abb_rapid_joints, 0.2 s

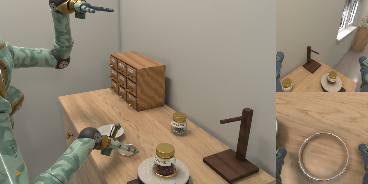R joints 7 32 -31 117 8 -48 116, 412 -98 24, 78 30 -54, 36 -93 0, 83, tips 0 -48 96, 0 48 97. L joints 74 23 -23 124 63 -75 116, 385 -3 460, 58 -81 -12, -81 -59 4, 83, tips 0 50 96, 0 -49 97. Torso joints 412. Camera 107 -806 520, 42 83 -36, 89 -45 0
T_ROB_R: MoveAbsJ [7.4,32.1,-31.2,117.4,7.7,-48.0,116.1], vmax, fine, tool0;
T_ROB_R: g_MoveTo 83.2;
T_ROB_R: Set_thumb [0.0,-47.8,96.3];
T_ROB_R: Set_index [0.0,47.7,97.0];
T_ROB_L: MoveAbsJ [73.7,23.0,-23.4,124.1,62.6,-74.9,116.3], vmax, fine, tool0;
T_ROB_L: g_MoveTo 83.2;
T_ROB_L: Set_thumb [0.0,49.7,96.4];
T_ROB_L: Set_index [0.0,-49.4,96.7];
Set_torso [411.9];

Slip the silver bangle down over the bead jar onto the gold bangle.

T_ROB_R: MoveAbsJ [6.7,31.0,-31.6,114.1,6.6,-44.8,115.6], vmax, fine, tool0;
T_ROB_R: Set_thumb [0.0,-47.7,96.3];
T_ROB_R: Set_index [0.0,46.8,97.0];
